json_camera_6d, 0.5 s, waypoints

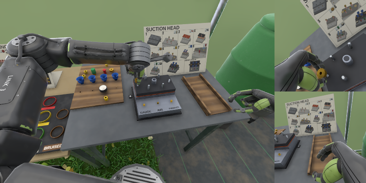R 419 56 484, -71 39 58, 10 -76 64, 37, tips 15 21 124, 23 73 125, 7 73 125, -10 40 66, -21 39 59. L 3 -58 555, -1 66 75, 16 74 -65, 21, tips 15 -29 124, 24 -64 125, 6 -65 125, -10 -43 56, -22 -42 51. Base. Head 10 49. Camera 508, 0 -66 -75
{"right": {"position": [0.419, 0.056, 0.484], "rotation": [-0.697, -0.510, -0.504, 0.099, -0.765, 0.637], "gripper": 0.037, "thumb": [0.015, 0.021, 0.124], "index": [0.023, 0.073, 0.125], "middle": [0.007, 0.073, 0.125], "ring": [-0.010, 0.040, 0.066], "little": [-0.021, 0.039, 0.059]}, "left": {"position": [0.003, -0.058, 0.555], "rotation": [0.987, -0.118, 0.111, 0.162, 0.743, -0.650], "gripper": 0.021, "thumb": [0.015, -0.029, 0.124], "index": [0.024, -0.064, 0.125], "middle": [0.006, -0.065, 0.125], "ring": [-0.010, -0.043, 0.056], "little": [-0.022, -0.042, 0.051]}, "base": [0.000, 0.000, 0.000], "head": [0.180, 0.853]}

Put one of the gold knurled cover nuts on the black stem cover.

{"right": {"position": [0.419, 0.057, 0.485], "rotation": [-0.702, -0.508, -0.500, 0.097, -0.763, 0.640], "gripper": 0.038, "thumb": [0.015, 0.021, 0.124], "index": [0.024, 0.073, 0.125], "middle": [0.007, 0.073, 0.125], "ring": [-0.010, 0.040, 0.066], "little": [-0.022, 0.039, 0.059]}, "left": {"position": [0.004, -0.056, 0.557], "rotation": [0.987, -0.119, 0.109, 0.161, 0.743, -0.650], "gripper": 0.006, "thumb": [0.017, -0.046, 0.119], "index": [0.023, -0.054, 0.123], "middle": [0.005, -0.057, 0.122], "ring": [-0.010, -0.043, 0.056], "little": [-0.021, -0.042, 0.051]}, "base": [0.000, 0.000, -0.001], "head": [0.180, 0.853]}
